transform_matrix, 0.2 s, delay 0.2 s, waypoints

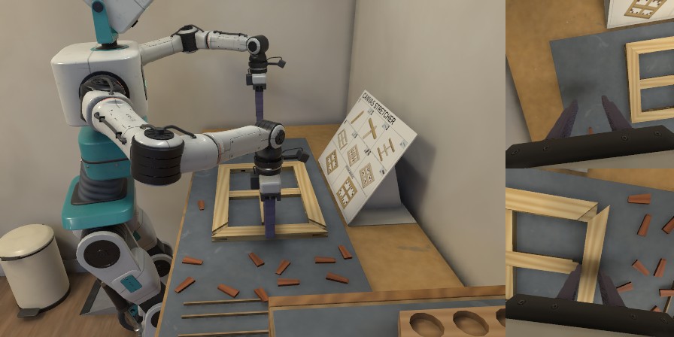R 405 -373 38, 0 0 -100, -23 -97 0, 39. L 539 160 153, 0 0 -100, -23 -97 0, 58. Base. Camera 162 -1144 613, 23 86 -45, 96 -27 -3
right matrix: 0.972 -0.235 -0.002 0.405 -0.235 -0.972 -0.001 -0.373 -0.001 0.001 -1.000 0.038; gripper: 0.039
left matrix: 0.973 -0.233 0.001 0.539 -0.233 -0.973 -0.002 0.160 0.001 0.001 -1.000 0.153; gripper: 0.058
base: 0.000 0.000 0.000

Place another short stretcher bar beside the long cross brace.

right matrix: 0.972 -0.235 -0.002 0.408 -0.235 -0.972 0.000 -0.355 -0.002 0.001 -1.000 0.036; gripper: 0.000
left matrix: 0.970 -0.244 0.000 0.539 -0.244 -0.970 -0.005 0.159 0.002 0.005 -1.000 0.153
